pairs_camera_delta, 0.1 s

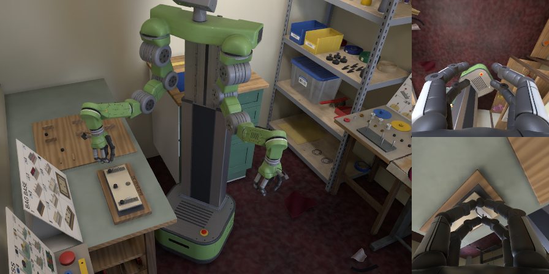R -454 103 1674, 12 82 56, 26 -57 78, 11, tips 18 -13 146, 18 14 146, -18 8 144, -18 -5 144. L 257 216 1539, -4 80 60, -83 31 -47, 40, tips 18 28 147, 18 -28 146, -18 -28 146, -18 28 146. Base. Camera 2031, 4 -80 -60

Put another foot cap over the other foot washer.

R: position x=+41 y=+21 z=-25 rotation rx=-0.2 ry=+0.1 rz=-0.4 grip=-11 thumb thumb_x=+0 thumb_y=+6 thumb_z=-3 index index_x=+0 index_y=-11 index_z=-4 middle middle_x=+0 middle_y=-4 middle_z=-1 ring ring_x=+0 ring_y=+4 ring_z=-2 | L: position x=+0 y=+0 z=+0 grip=+1 index index_x=+0 index_y=+0 index_z=+0 middle middle_x=+0 middle_y=+0 middle_z=+0 ring ring_x=+0 ring_y=+0 ring_z=+0 | base forward=+0 left=+0 turn_left=+0.0
